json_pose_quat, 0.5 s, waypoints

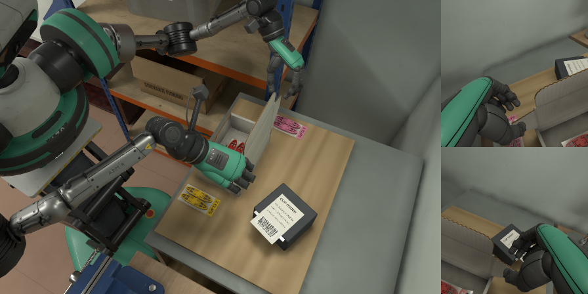R 537 142 219, -1 35 -94, 100 6 1, 26, tips 15 27 124, 21 67 126, 4 68 125, -12 68 122, -28 70 109. L 520 407 216, 2 -36 -93, -100 -6 1, 28, tips 15 -25 124, 21 -68 126, 4 -69 126, -13 -69 122, -28 -71 110. Base. Camera 721 -195 888, -30 46 -83, 85 52 -3
{"right": {"position": [0.537, 0.142, 0.219], "rotation": [0.129, -0.674, -0.716, -0.126], "gripper": 0.026, "thumb": [0.015, 0.027, 0.124], "index": [0.021, 0.067, 0.126], "middle": [0.004, 0.068, 0.125], "ring": [-0.012, 0.068, 0.122], "little": [-0.028, 0.070, 0.109]}, "left": {"position": [0.520, 0.407, 0.216], "rotation": [0.127, 0.717, -0.673, 0.131], "gripper": 0.028, "thumb": [0.015, -0.025, 0.124], "index": [0.021, -0.068, 0.126], "middle": [0.004, -0.069, 0.126], "ring": [-0.013, -0.069, 0.122], "little": [-0.028, -0.071, 0.110]}, "base": [0.000, 0.000, 0.000]}

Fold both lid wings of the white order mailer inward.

{"right": {"position": [0.537, 0.141, 0.179], "gripper": 0.011, "thumb": [0.015, 0.035, 0.124], "index": [0.021, 0.058, 0.125], "middle": [0.004, 0.060, 0.125], "ring": [-0.012, 0.059, 0.122], "little": [-0.028, 0.060, 0.109]}, "left": {"position": [0.520, 0.407, 0.179], "gripper": 0.009, "thumb": [0.015, -0.033, 0.124], "index": [0.021, -0.056, 0.125], "middle": [0.004, -0.058, 0.125], "ring": [-0.013, -0.058, 0.122], "little": [-0.027, -0.061, 0.110]}}
